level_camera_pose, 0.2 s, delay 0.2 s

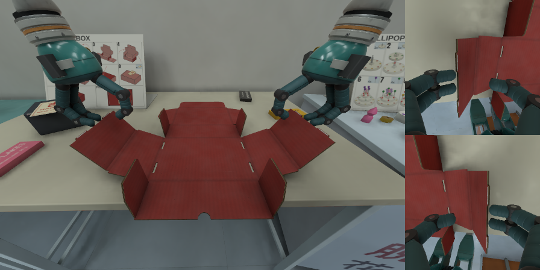R 208 147 265, -18 98 1, 98 18 1, 47, tips 0 -33 129, 12 32 130, -12 31 131. L -210 147 265, 18 98 0, 98 -18 1, 47, tips 0 33 130, 12 -31 130, -12 -31 131. Base. Head 0 35. Camera 244, 0 57 82, 100 0 0
R552537316482598501598518501047t500500500i500500500m500500500 L448537316518598500598482501047t500500500i500500500m500500500 B500500500 E500500

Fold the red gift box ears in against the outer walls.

R540536319487599493599513500047i500499500m500501500 L459536312512598516599488500047i500499501
